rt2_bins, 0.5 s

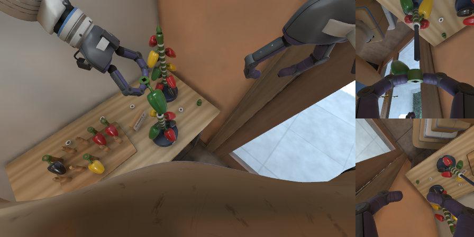R 266 -199 1238, 16 0 -99, -4 100 0, 39, tips 0 -28 130, 0 28 130. L 316 63 1176, -8 -59 -80, 99 -10 -2, 21, tips 0 20 129, 0 -18 130. Base. Camera 79 -4 1436, 45 -3 -89, -6 -100 0

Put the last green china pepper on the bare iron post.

0 128 128 128 128 128 128 175 128 128 128 128 128 128 130 118 114 128 129 129 243 128 128 128 128 128 128 128 128 128
